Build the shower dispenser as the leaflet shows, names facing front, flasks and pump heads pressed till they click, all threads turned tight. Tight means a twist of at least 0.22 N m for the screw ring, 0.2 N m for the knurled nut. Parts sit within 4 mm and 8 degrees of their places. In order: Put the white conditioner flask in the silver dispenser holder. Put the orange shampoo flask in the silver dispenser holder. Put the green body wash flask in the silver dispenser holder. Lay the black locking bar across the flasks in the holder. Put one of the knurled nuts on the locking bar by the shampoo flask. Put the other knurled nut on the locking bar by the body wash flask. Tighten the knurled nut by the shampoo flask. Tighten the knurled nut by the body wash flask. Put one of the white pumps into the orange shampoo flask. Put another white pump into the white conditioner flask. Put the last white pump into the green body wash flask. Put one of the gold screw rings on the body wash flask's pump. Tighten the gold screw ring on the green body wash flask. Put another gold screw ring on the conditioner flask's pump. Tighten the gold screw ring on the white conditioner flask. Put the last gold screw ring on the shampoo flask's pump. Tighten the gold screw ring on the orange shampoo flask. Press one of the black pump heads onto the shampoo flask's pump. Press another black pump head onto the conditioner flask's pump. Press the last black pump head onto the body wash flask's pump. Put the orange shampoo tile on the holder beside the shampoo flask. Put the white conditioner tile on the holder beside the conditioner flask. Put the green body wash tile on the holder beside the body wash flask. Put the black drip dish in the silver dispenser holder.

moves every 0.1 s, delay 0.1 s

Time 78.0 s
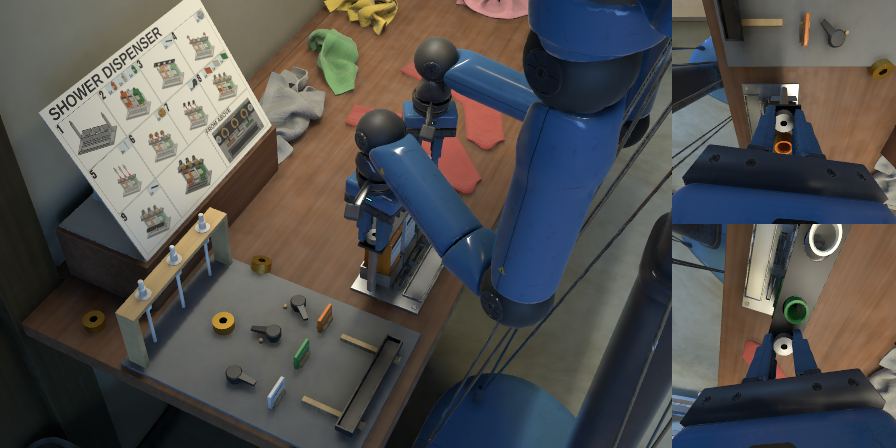C545 R545746532500600500402500519026e621701510 L520746481500600499435500576026e564701417

R499500501500558500500 L500500503500559500500
R500500501500558500500 L500500502500559499500
R500500501500558500500 L500500502500559499500
R500500501500558500500 L500500502500559500500
R500500501500554500510 L500500501500555500510
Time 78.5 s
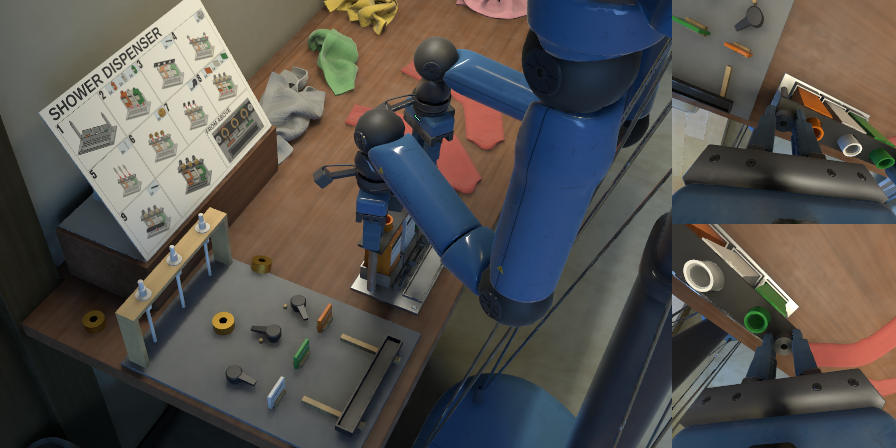C545 R545746532500600500474500596026e621701510 L520746482500600500541501591026e564701417

R500500501500533500506 L500500501500534500507
R500500501500511499500 L500500500500511500500
R501500500500502500500
hold
R500500500
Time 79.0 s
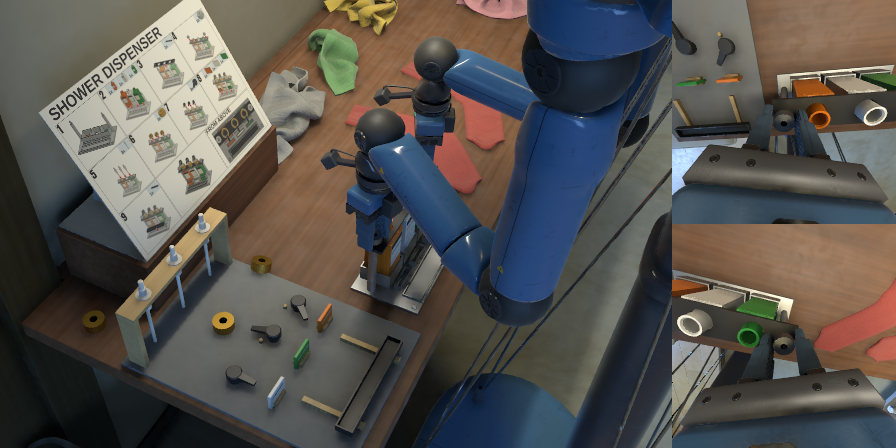C545 R545746532500600500504500600032e621701510 L520746482500600500566500575033e564701417

hold
hold
hold
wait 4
R500500500500475500500 L501500499500476500500
R500500500500450500500 L501500499500451500500
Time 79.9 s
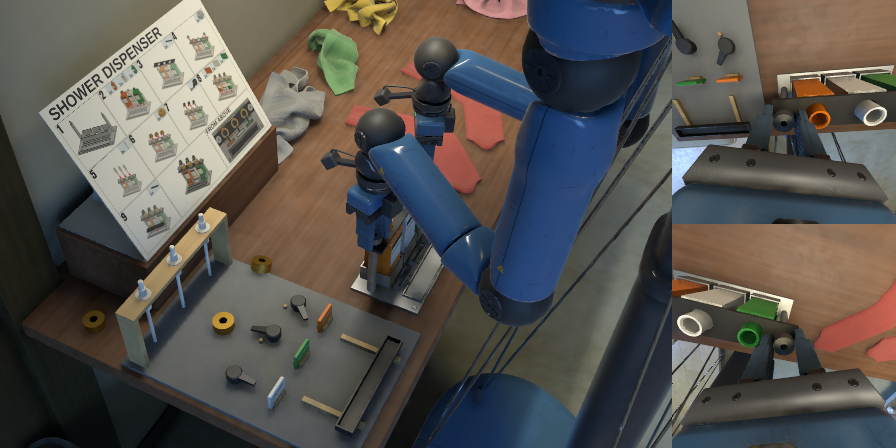C545 R545746532500600500498500600032e621701510 L520746482500600500562500578033e564701417

R500500500500443500500 L500499500500443500500
R500500500500443500500 L500499500500442500500
R500499500500442500500 L500500500500441501500
R500499500500442500500 L500500500500442501500
R500500500500442500500 L500500500500442500500
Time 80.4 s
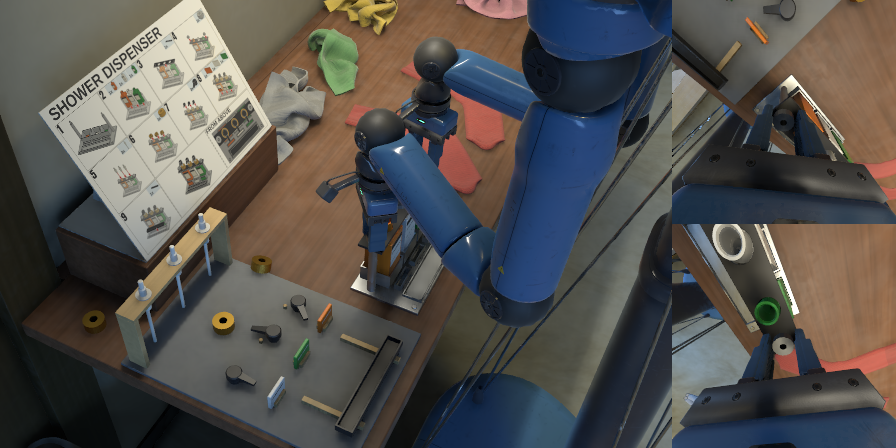C545 R545746532500600500410500544032e621701511 L520746482500600500459500591033e565701417

R501500500500442500500 L500500500500442500500
R500500500500442500500 L500500500500442500500
R500500500500442500500 L500499500500442500500
R500500500500442500500 L500499500500442500500
R500500500500442500500 L500500500500442500500
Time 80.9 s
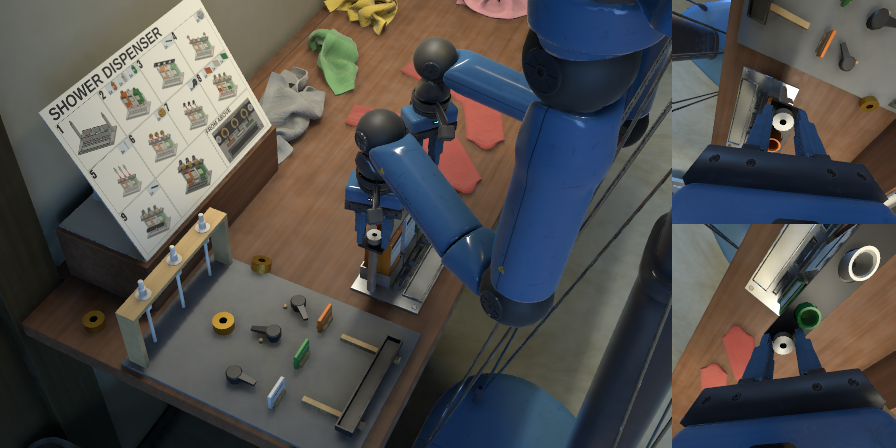C545 R545746532500600500421500439032e621701511 L520746482500600500400500503033e564701417

R500499500500442500500 L500500500500442500500
R500499500500442500500 L500500500500442500500
R500500500500442500500 L500500500500442500500
R500500500500442500500 L500500500500442500500
R500500500500442500500 L500500500500442500500
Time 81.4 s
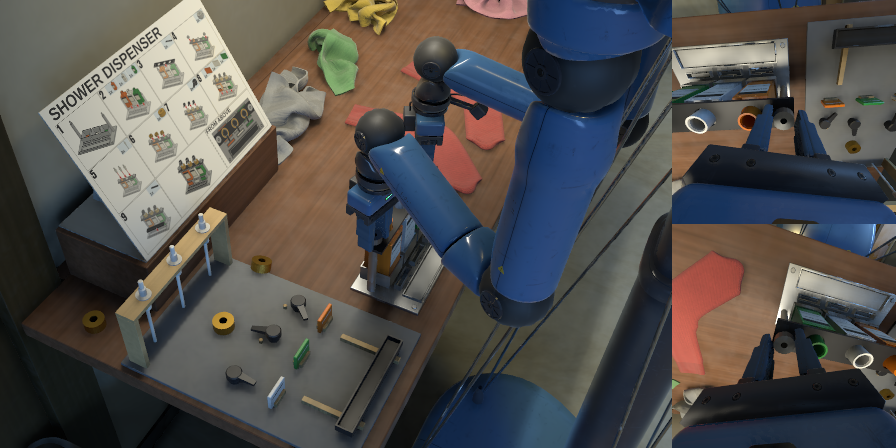C545 R545746532500600500520500402032e621701511 L520746482500600500453500412033e564701417

R500500500500442500500 L500499500500442500500
R500500500500442500500 L500499500500442500500
R500499500500442500500 L501500500500442501500
R501499500500442500500 L501500500500442501500
R501500500500442500500 L500500500500442500500
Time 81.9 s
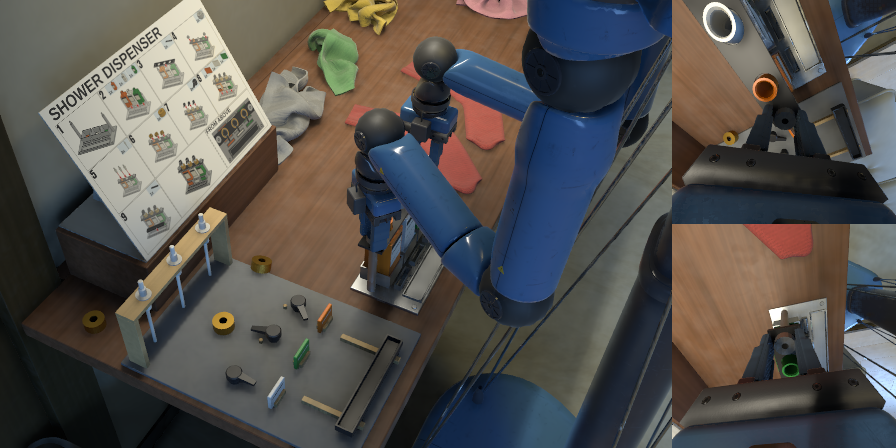C545 R545746532500600500597500475032e621701511 L520746482500600500559500419033e565701417

R500500500500442500500 L500500500500442500500
R500500500500442500500 L500500500500442500500
R500500499500442500500 L500500500500442500500
R500500499500446500468 L500499500500446500468
R500500500499466500500 L500499500500467500500
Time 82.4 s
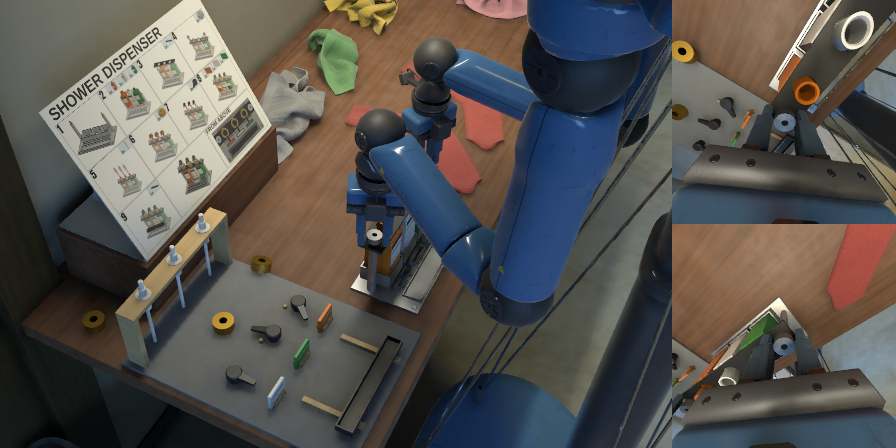C545 R545746532500600500566500575032e621701511 L520746482500600500599500516033e564701417

L500500500500489500500
L500500500500498500500
hold
R500499500500500500500
hold
hold
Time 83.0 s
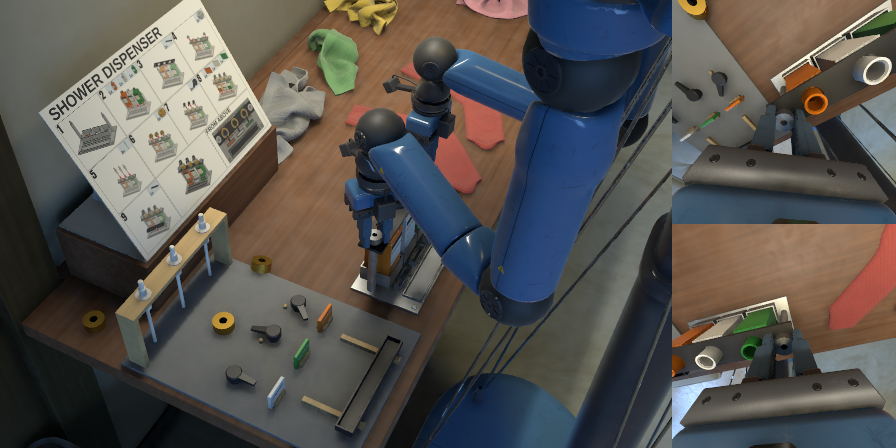C545 R545746532500600499550500587026e621701511 L520746482500600500594500535026e564701417

R500499500500525500500 L499500500500525501500
R500499500500550500500 L499500500500550500500
R500499500501557500500 L499500500500558500500
R500500500501557500500 L499500499500558500500
R500500500500558500500 L499500500500559500500
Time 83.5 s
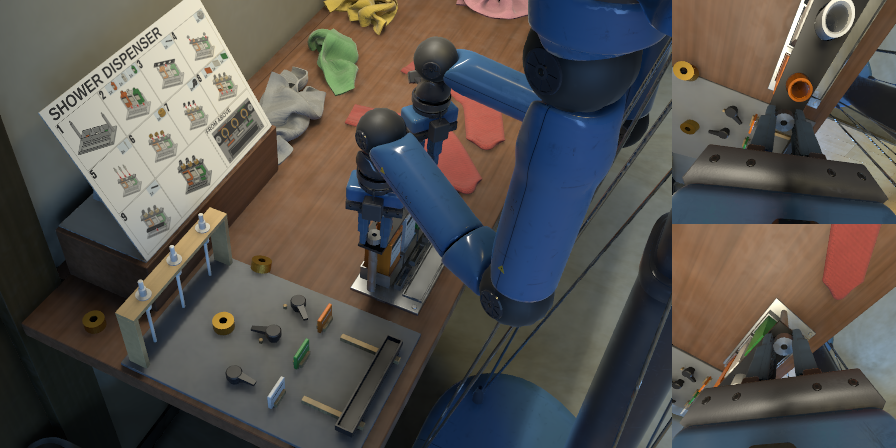C545 R545746532500600500597500523026e621701510 L521746482500600500590500457026e564701417

R500500500500558500500 L498500500500559500500
R499500500500558499500 L498500500500559500500
R499500500500558499500 L498500500500559500500
R499500500500558500500 L498500500500559500500
R499500500500558500500 L498500500500559500500
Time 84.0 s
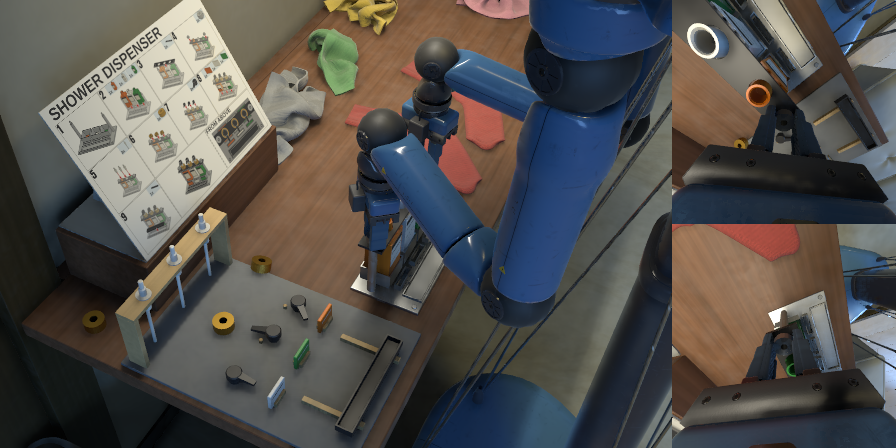C545 R546746532500600500564500423026e621701510 L521746482500600500501500400026e565701416

R499500500500558499500 L498500501500559499500
R499500500500558500500 L498500501500559499500
R499500500500558500500 L498500501500559500500
R499500500500558500500 L498500501501559500500
R499500500500558500500 L498500501501559500500
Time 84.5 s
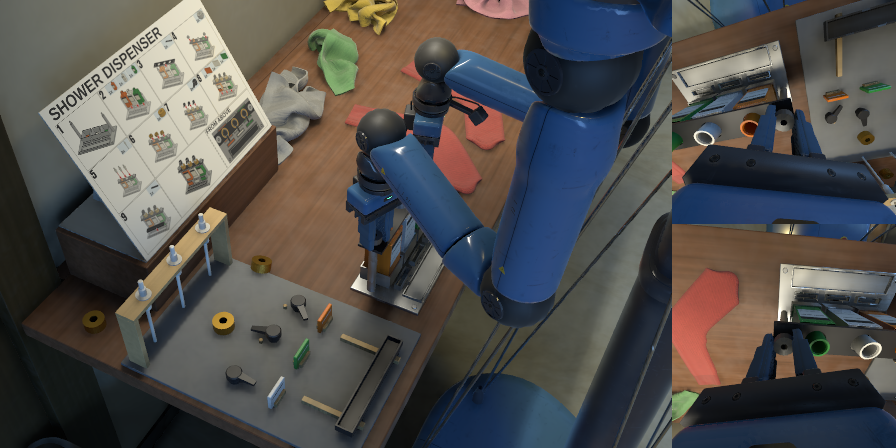C545 R546746532500600500459500409026e621701510 L521746481500600500411500455026e565701417

R499500501500558500500 L498500501500559500500
R499500501500558500500 L499500502500559500500
R499500501500558500500 L499500502500559500500
R499500501500559500500 L499500502500560499500
R499500501500558500500 L499500501500559499500
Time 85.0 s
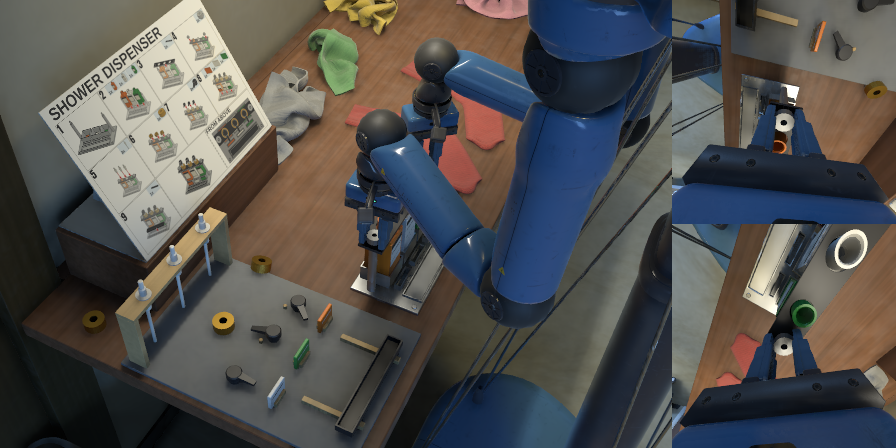C545 R545746532500600500400500497026e621701510 L520746481500600500420500561026e565701417

R499500501500558500500 L499500501500559500500
R499500501500558500500 L500500501500559500500
R500500501500558500500 L500500501500558500500
R500500501500558500500 L500500501500558500500
R500500501500559500500 L500500501500558500500
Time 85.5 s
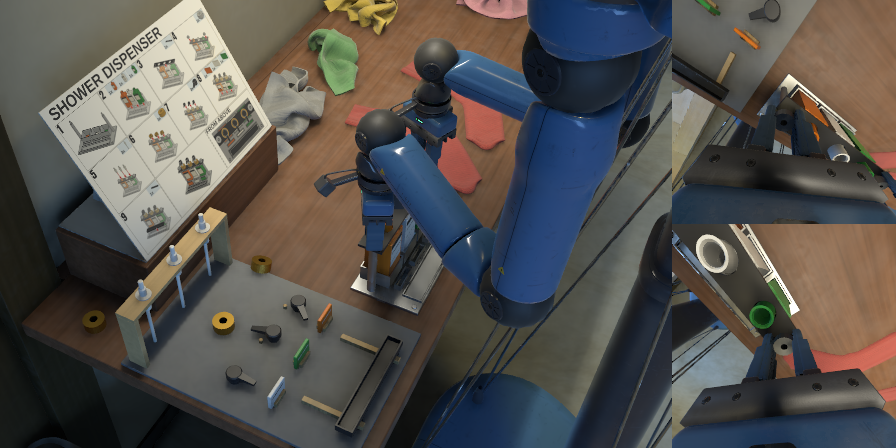C545 R545746532500600500453500588026e621701510 L520746482500600500520500598026e565701417

R500500501500554500510 L500500500500554500510
R500500501500533500506 L500500500500534500507
R500500500500512500500
hold
L500500500500500500500
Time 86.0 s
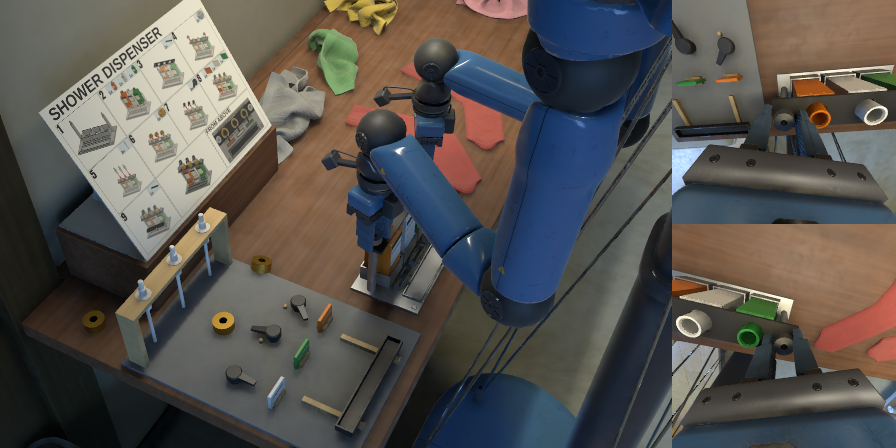C545 R545746532500600500504500600036e621701511 L520746482500600500566500575033e565701416

hold
hold
hold
R500499500500475500500 L500500500500475500500
R500499500500450500500 L500500500500450500500
R500500500500443500500 L500500500500443500500
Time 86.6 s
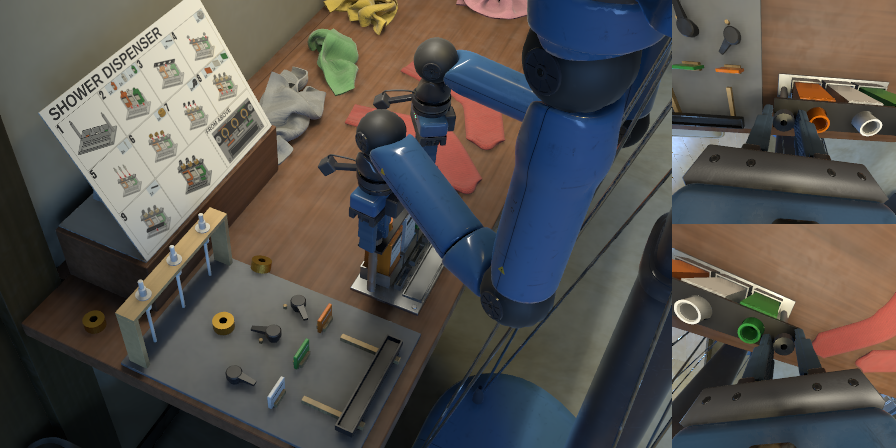C545 R545746532500600500467500594032e621701510 L520746482500600500534500594033e565701416

R500500500500442500500 L500499500500443500500
R500500500500442500500 L500499500500442500500
R500500500500442500500 L500500500500442500500
R500500500500442500500 L500500500500442500500
R500499500500442500500 L500500500500442500500
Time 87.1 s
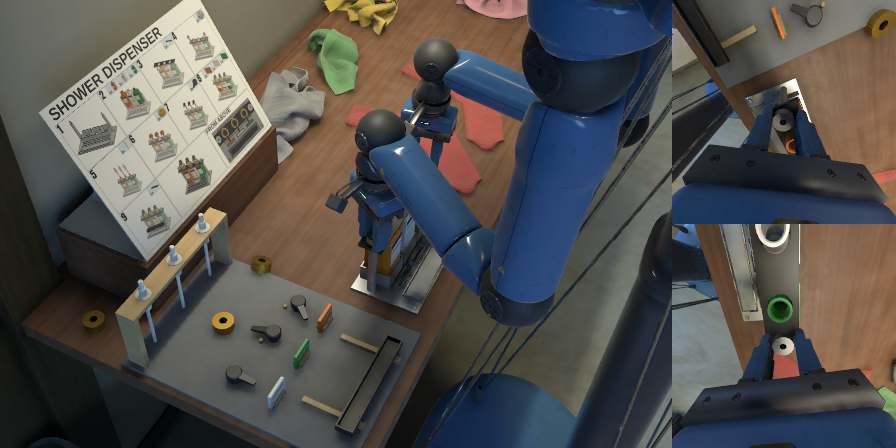C545 R545746532500600500401500512032e621701510 L520746482500600500431500572033e565701417

R500499500500442500500 L500500500500442500500
R500500500500442500500 L500500500500442500500
R501500500500442500500 L500499500500442500500
R501500500500442500500 L500499500500442500500
R500500500500442500500 L500500500500442500500
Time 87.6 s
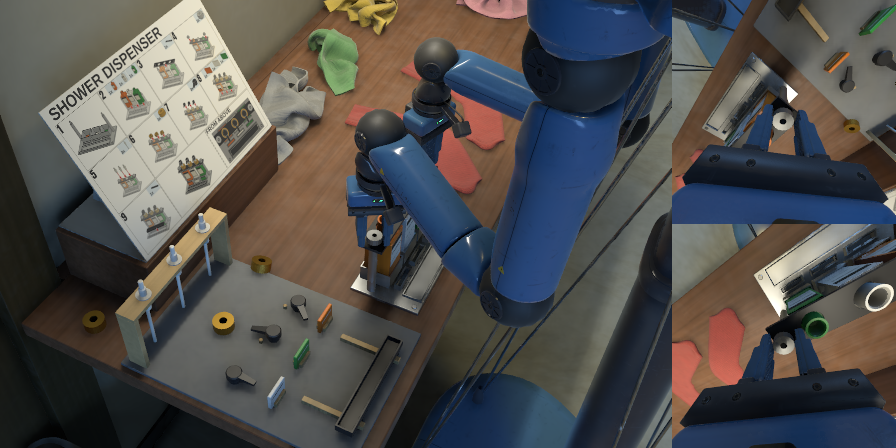C545 R545746532500600500446500416032e621701510 L520746482500600500405500470033e564701417

R500500500500442500500 L500500500500442500500
R500500500500442500500 L500500500500442500500
R500500500500442500500 L500500500500442500500
R500499500500442500500 L501500500500442500500
R500499500500442500500 L501499500500442500500
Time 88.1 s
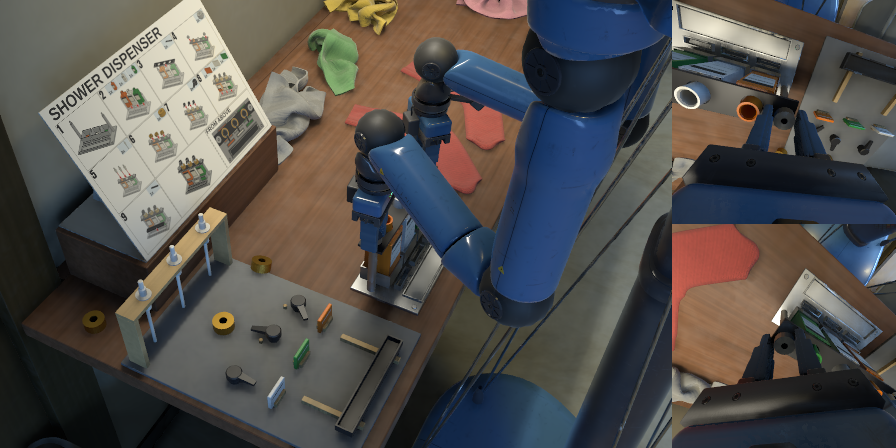C545 R545746532500600500551500414032e621701510 L520746482500600500485500401033e564701417

R500500500500442500500 L500499500500442500500
R500500500500442500500 L500500500500442500500
R500500500500442500500 L500500500500442500500
R500500500500442501500 L500500500500442500500
R500500500500442501500 L500500500500442500500
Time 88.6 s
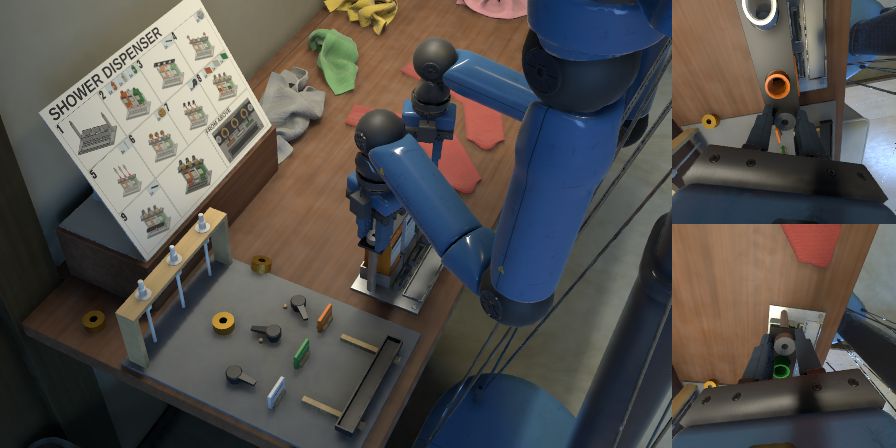C545 R545746532500600500600500508032e621701510 L520746482500600500582500443033e564701417

R500499500500442500500 L500500500500442500500
R500499500500442500500 L500500500500442501500
R500500500500446500468 L500500500500446501468
R500500500500467500500 L500499500500467500500
R500500499500488500500
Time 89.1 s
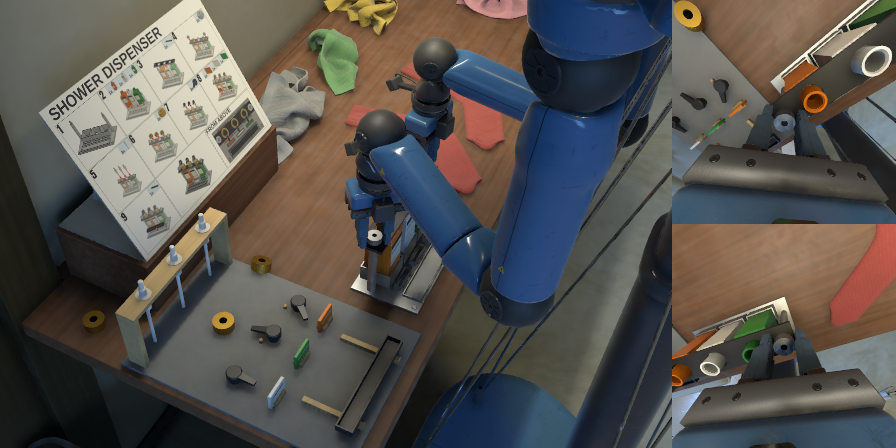C545 R545746532500600500551500586026e621701511 L520746482500600500594500533026e565701417

L499499500500498500500
hold
hold
R501500500500525500500 L499499500500525500500
R501500500500550500500 L499500500500550500500
